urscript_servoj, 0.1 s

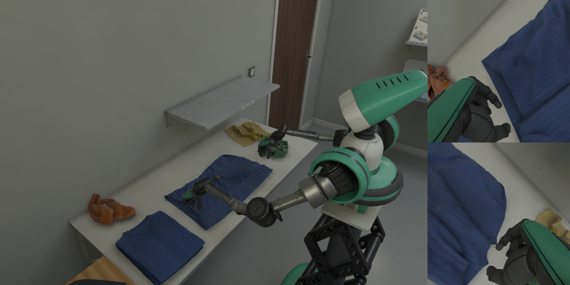R joints 35 36 -36 76 38 -59 15, 577 -278 87, -8 -2 -100, 99 10 -8, 18, tips 15 24 124, 15 70 125, 6 44 74, -10 40 66, -21 39 60. L joints 47 36 -43 58 51 -53 2, 614 320 85, -10 2 -99, -99 13 10, 16, tips 15 -25 125, 15 -69 125, 6 -43 74, -10 -40 65, -22 -39 59. Torso joints 378. Base. Camera -194 1116 1170, 55 -65 -53, -77 -64 -2
servoj([0.6074, 0.6357, -0.6216, 1.3297, 0.6571, -1.0216, 0.2590]) # right
rq_move(208) # right
set_thumb([0.015, 0.024, 0.124]) # right
set_index([0.015, 0.070, 0.125]) # right
set_middle([0.006, 0.044, 0.074]) # right
set_ring([-0.010, 0.040, 0.066]) # right
set_little([-0.021, 0.039, 0.060]) # right
servoj([0.8118, 0.6224, -0.7584, 1.0074, 0.8896, -0.9200, 0.0386]) # left
rq_move(212) # left
set_thumb([0.015, -0.025, 0.125]) # left
set_index([0.015, -0.069, 0.125]) # left
set_middle([0.006, -0.043, 0.074]) # left
set_ring([-0.010, -0.040, 0.065]) # left
set_little([-0.022, -0.039, 0.059]) # left
set_torso([0.378])
set_base([0.000, 0.000, 0.0000])

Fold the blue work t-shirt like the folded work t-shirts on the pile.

servoj([0.5395, 0.6794, -0.5833, 1.4356, 0.6049, -0.9188, 0.3163]) # right
set_index([0.015, 0.069, 0.125]) # right
set_middle([0.006, 0.044, 0.075]) # right
set_ring([-0.010, 0.040, 0.065]) # right
servoj([0.7879, 0.6788, -0.7656, 1.1049, 0.8761, -0.8406, 0.1059]) # left
rq_move(210) # left
set_thumb([0.015, -0.024, 0.125]) # left
set_index([0.015, -0.070, 0.125]) # left
set_little([-0.022, -0.039, 0.060]) # left
set_base([0.000, 0.000, 0.0005])
